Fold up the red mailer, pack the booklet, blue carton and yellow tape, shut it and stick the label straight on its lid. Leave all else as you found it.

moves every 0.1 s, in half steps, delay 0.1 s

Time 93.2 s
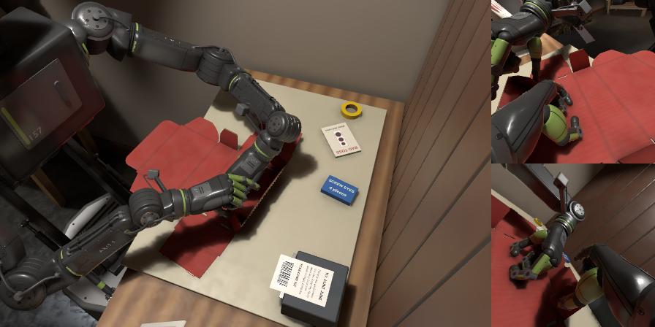C555 R491705369562578510571440537058t515496624i515596626m506543574r490540566l478539560e381706320 L480723393464591522555501584013t517473606i517433608m506457575r490460566l478461560e471685461

R535506499499514498500t501502500
R520504499499508498500t500502500
R504500499t499505500i499496500
R486492495500496500500i500496500
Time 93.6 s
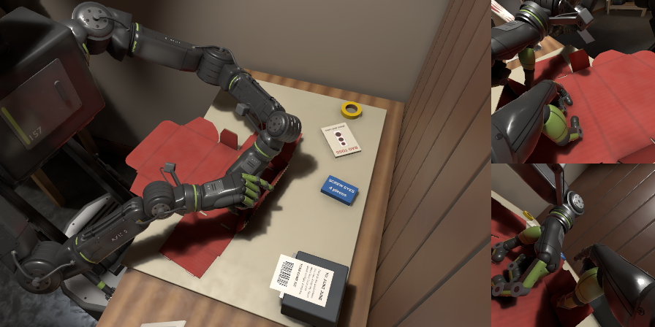C555 R497706369563577504573439530057t516497625i515596626m506543574r490540566l478539560e384708328 L480723393464591522555501584013t517473606i517433608m506457575r490460566l478461560e471685461

R471482493499490502500t499504500i500496500
R465478493499486502500t499504499i500496498
R467476492501486502500t499504500i500497500
R468476488501486502500t500508500i500492500m500500499r500500498l500501499 Lt498502503
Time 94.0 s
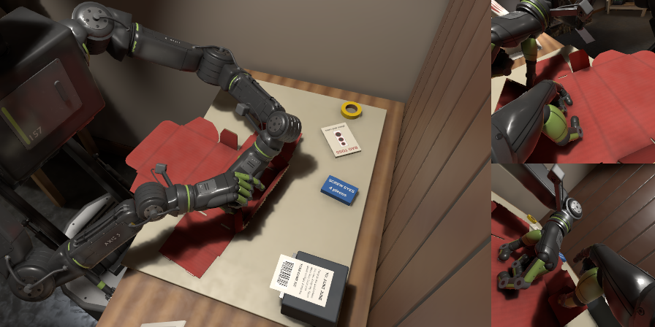C555 R492703369562578507572439534050t516502624i515590625m506543574r490540566l478539560e382706322 L480723393464591522555501584013t517473606i517433608m506457575r490460566l478461560e471685461

R470476481499484502500t500508501i500492500m500500498l500501498 Li498497502
R474476478499482502500t500508500i500492499m500500497r500500497
R472478474500482506500t500506500i500495499r500500497l501500498
R459496461498488517500t500505499i500496499m500500498l501500498
